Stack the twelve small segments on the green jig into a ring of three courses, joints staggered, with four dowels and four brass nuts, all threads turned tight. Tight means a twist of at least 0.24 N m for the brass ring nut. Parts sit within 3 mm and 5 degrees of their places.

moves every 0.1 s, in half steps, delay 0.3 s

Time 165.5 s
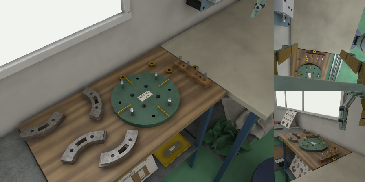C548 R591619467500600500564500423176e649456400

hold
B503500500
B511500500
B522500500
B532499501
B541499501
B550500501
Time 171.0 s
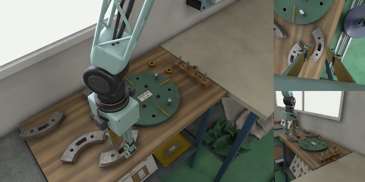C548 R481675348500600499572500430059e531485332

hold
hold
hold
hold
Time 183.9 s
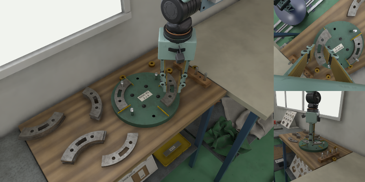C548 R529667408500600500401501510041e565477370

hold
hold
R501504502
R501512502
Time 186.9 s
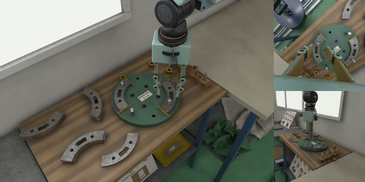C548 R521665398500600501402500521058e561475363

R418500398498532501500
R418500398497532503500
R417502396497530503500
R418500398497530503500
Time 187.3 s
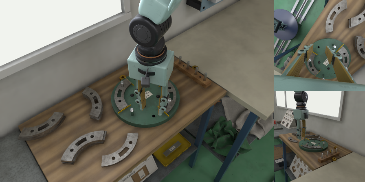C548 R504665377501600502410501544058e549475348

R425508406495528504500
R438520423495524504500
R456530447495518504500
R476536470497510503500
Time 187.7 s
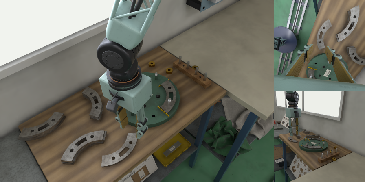C548 R486665355502600502423500563058e539478333

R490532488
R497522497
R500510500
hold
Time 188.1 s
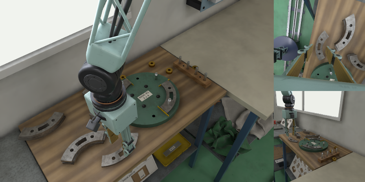C548 R480672347501600501428500570058e531483329

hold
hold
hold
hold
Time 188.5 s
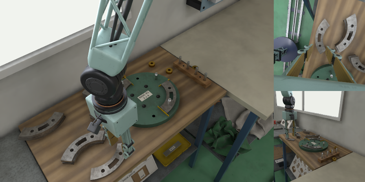C548 R480673347500600500428500570058e531484330

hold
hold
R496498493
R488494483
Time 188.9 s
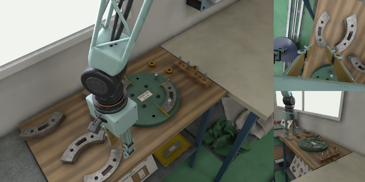C548 R480673347500600500428500570058e531484330

R473494467500498500500
R462498453500496500500
R461502447500496500500
R464502452
R472502465498498501500
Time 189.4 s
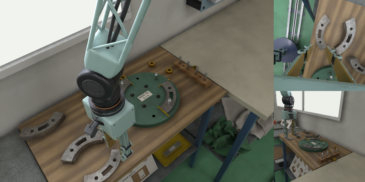C548 R476672342500600500428500569058e529484325

R482504476
R490502486499498503500
R496502493
hold
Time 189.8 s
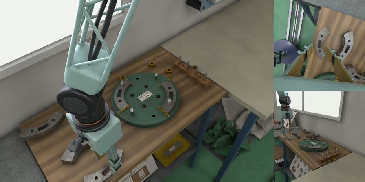C548 R469673333501600500426500568058e525486319

hold
hold
R498508501
R498518501
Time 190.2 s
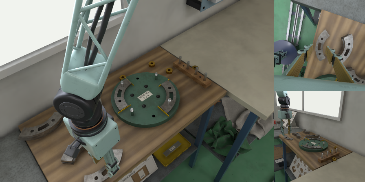C548 R468674332500600500426500567058e525486319

R500532500
R502538499
R500534500
R498524501
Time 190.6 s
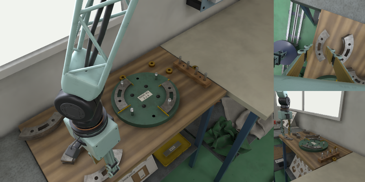C548 R468676332500600500426500567058e523489320

R500514500
R500510500
hold
hold
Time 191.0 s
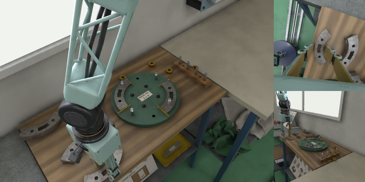C548 R468683332500600500426500567058e519493320

hold
R500500500500500500460
R500500500500500500460
R500500500500500500460
hold
R500500500500500500460
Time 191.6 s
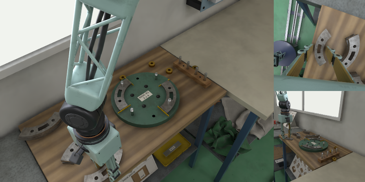C548 R468683332500600500426500567058e519493320

R500500500500500500490
R500500500500500500490
R500500500500500500490
hold
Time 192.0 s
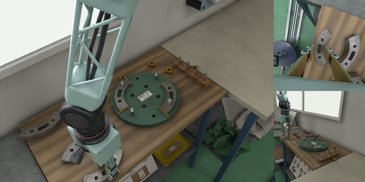C548 R468683332500600500426500567041e519493320

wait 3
R500486500
R500468500
R502438499
R504416505500504500500
R513420523500512500500
R525444547499522498500
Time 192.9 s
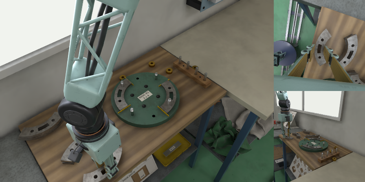C548 R468677332500600500426500567041e523488320

R542474575499536498500
R556490594499548498500
R564498606500554500500
R566496611502556499500
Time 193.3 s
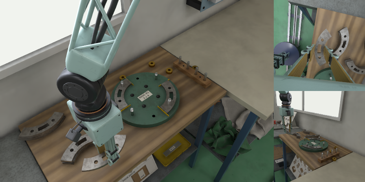C548 R474665341500600500439500579041e534480324

R566496611504556499500
R564498606503554497500
R556498592503548497500
R547500576503538497500
